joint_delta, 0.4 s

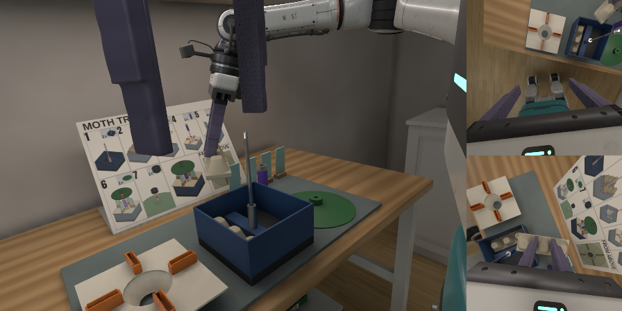R joints 119 59 -117 90 -72 72 -12, 543 -328 191, 23 18 -95, 63 -78 0, 33. L joints 124 8 -82 96 -55 97 -86, 303 -35 328, 0 0 -100, 0 -100 0, 128. Torso joints 338. Camera 169 149 364, 52 -80 -30, -85 -52 -10

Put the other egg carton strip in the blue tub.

R545641495603510568301498
